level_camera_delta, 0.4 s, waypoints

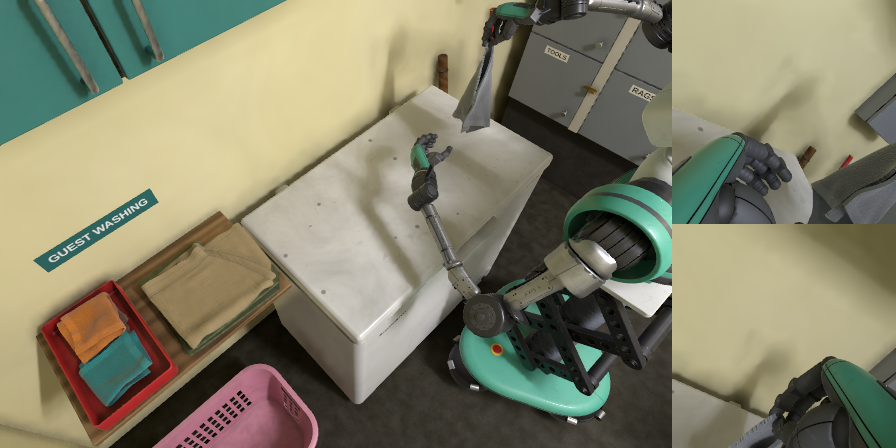R 374 673 1014, -24 96 12, -56 -24 79, 0, tips 15 47 121, 23 56 126, 4 54 124, -13 50 122, -28 52 109. L 265 903 885, 74 18 65, 66 1 -75, 41, tips 15 -19 124, 21 -75 125, 4 -75 125, -12 -76 122, -27 -77 109. Base. Camera 1906, -3 83 56, 100 4 0

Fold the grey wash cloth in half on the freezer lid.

R500501500500500500500t506532480i496476488m501491496r500500500l500501500 L508501505500500500496t500496500i500503500m500500500r500503500l500503500 B500500500
